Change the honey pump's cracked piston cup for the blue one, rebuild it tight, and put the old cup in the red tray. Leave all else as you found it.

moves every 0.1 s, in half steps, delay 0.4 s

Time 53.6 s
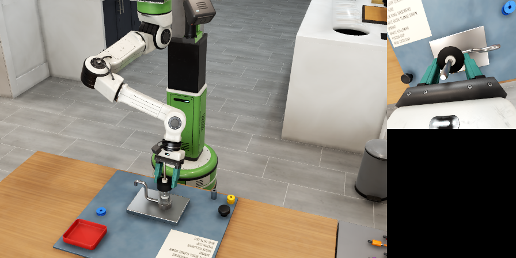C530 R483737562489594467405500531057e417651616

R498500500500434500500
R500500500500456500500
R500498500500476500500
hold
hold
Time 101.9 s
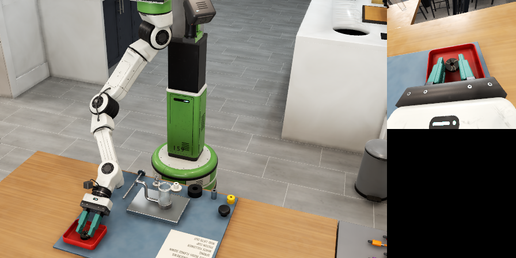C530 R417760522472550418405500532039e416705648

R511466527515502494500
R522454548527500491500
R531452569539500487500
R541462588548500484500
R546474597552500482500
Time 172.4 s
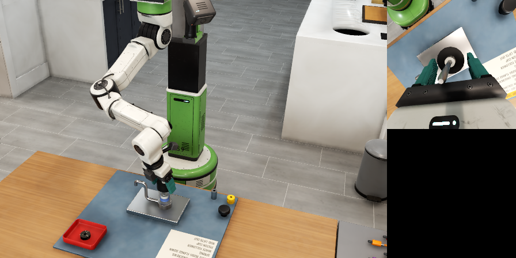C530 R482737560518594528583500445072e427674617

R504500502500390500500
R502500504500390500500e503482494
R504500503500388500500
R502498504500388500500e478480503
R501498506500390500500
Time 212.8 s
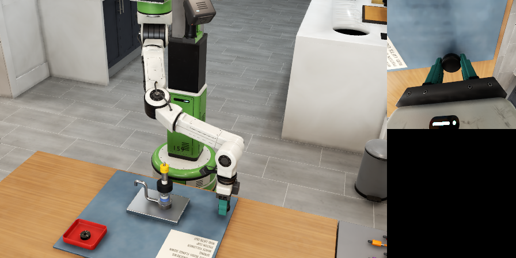C530 R536755555500600499529501596042e471678609

R424418507e418470504
R424418507e422466505
R424418507e425462509
R422418505e429464513
R422416505e433460514
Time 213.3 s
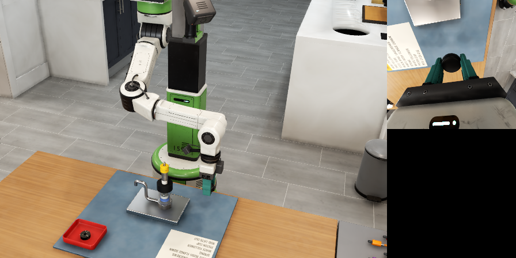C530 R518733556500600500529500596042e449670608

R419424510e430464521
R413436515e430470525
R419456516e433482530
R435478516e449490526
R459494513
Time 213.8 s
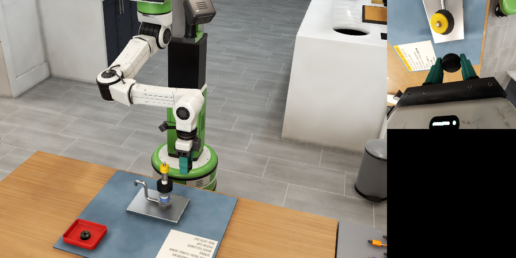C530 R497712558500600500528500596042e430660611

R483498506
hold
hold
hold
hold
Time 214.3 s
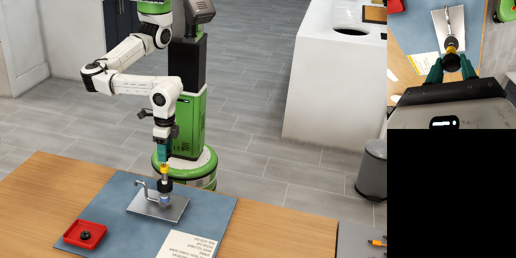C530 R483706561500600500529500596042e418657617

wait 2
R498508500
R498516500
R498520500
R500520500
R500518500
R500516500
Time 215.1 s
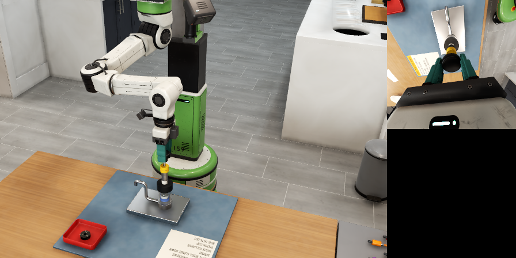C530 R483707561500600500529500596042e418658617

R500520500
R500522500
R500526500
R500526500
R500530500
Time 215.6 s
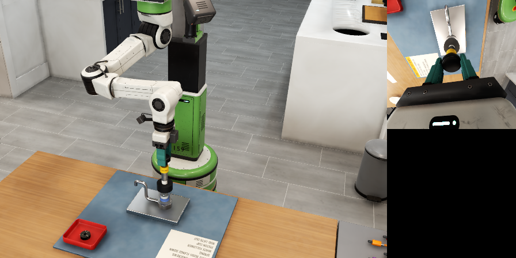C530 R483711561500600500528500596042e418660617

R500536500
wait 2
R500530500
R500522500
R500516500
R500508500
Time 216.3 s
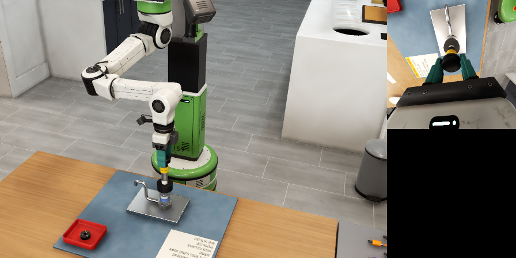C530 R483712561500600500528500596042e419661618

R500502500
R500496500
hold
hold
R500496500
R500496500498500500538
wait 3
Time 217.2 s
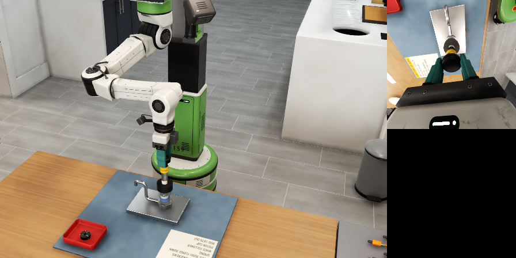C530 R483712561500600501528499596042e418661617

hold
hold
hold
hold
hold
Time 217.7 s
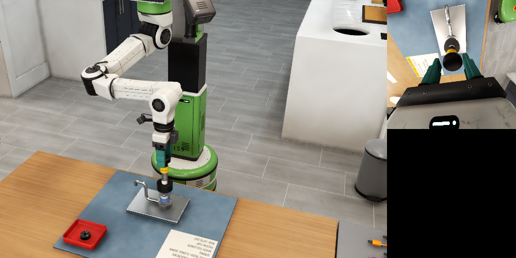C530 R483711561500600500529500596058e418661618

hold
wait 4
R500488500e498488498
R500472500e498478496
R500448504e496470497
R503426508e491440495
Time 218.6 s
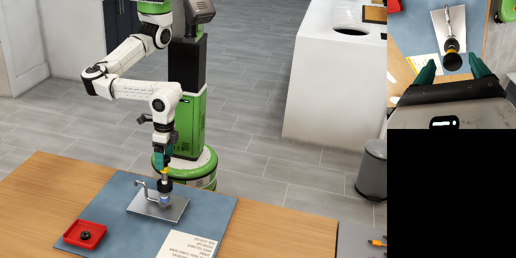C530 R483711561500600500528500596080e418661618

R507420523e488428497
R515428544e484440504
R519448554e485468508
R516466546e491472505
R510482531e491474505
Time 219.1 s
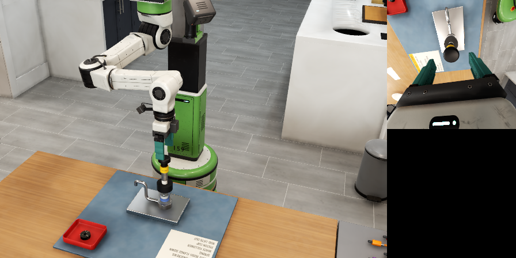C530 R483699562500600499529501596080e417653617

Re494484503
hold
hold
hold
hold
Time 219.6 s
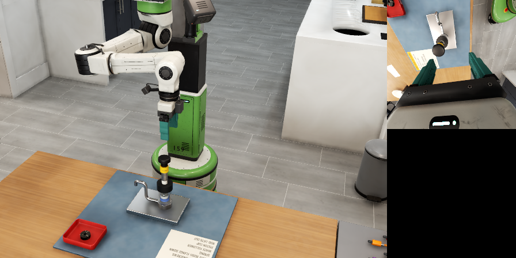C530 R486689573500600499529501596080e414642618

hold
hold
hold
hold
hold
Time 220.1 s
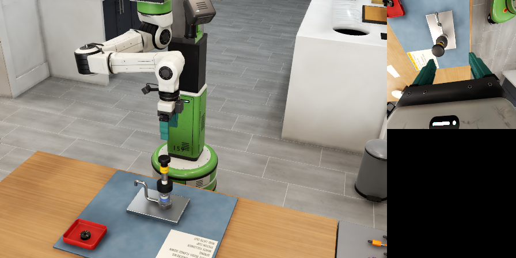C530 R486689573500600500529500596080e414642618

hold
hold
hold
hold
hold
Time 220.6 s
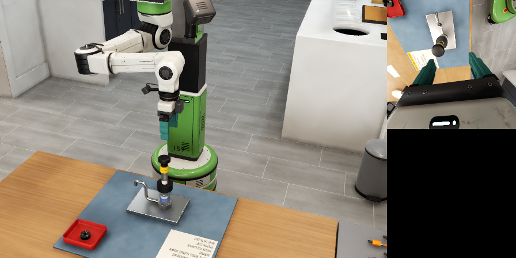C530 R486689573500600500529500596080e414642618

done
